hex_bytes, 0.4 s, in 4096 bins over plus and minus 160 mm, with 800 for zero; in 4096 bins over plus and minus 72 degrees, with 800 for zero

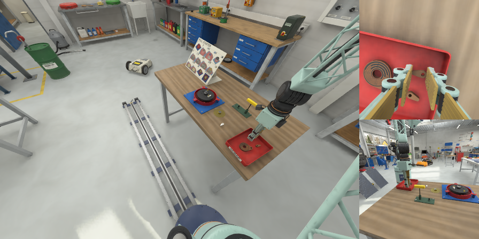R 464 654 387, 0 100 0, 84 0 54, 28. Base. Camera 696, 0 78 62, 100 0 0

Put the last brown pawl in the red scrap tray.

7FF7FC874800800800FFF800800800
